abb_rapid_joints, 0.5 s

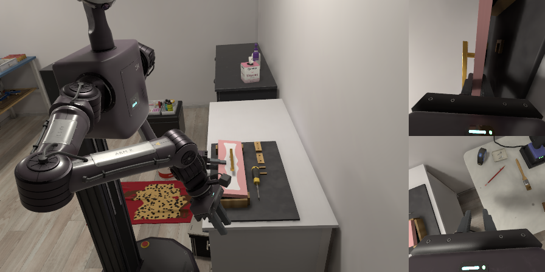R joints 73 77 -87 125 -64 -32 -40, 455 -306 223, 45 -8 -89, -17 -99 0, 26. L joints -28 21 -39 92 54 15 113, 386 197 65, 98 13 -13, -13 -1 -99, 17. Torso joints 809. Base. Camera 551 -907 863, -18 85 -50, 98 17 -7
T_ROB_R: MoveAbsJ [73.5,76.9,-87.0,125.0,-64.2,-32.4,-39.7], vmax, fine, tool0;
T_ROB_R: g_MoveTo 26.2;
T_ROB_L: MoveAbsJ [-27.7,20.6,-39.3,91.6,53.6,14.9,113.5], vmax, fine, tool0;
T_ROB_L: g_MoveTo 16.8;
Set_torso [808.7];
Set_base [0.0,0.0,0.0];

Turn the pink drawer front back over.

T_ROB_L: MoveAbsJ [-27.2,19.8,-39.0,89.7,53.5,16.0,114.2], vmax, fine, tool0;
T_ROB_L: g_MoveTo 0.3;
Set_base [-0.1,0.1,0.0];
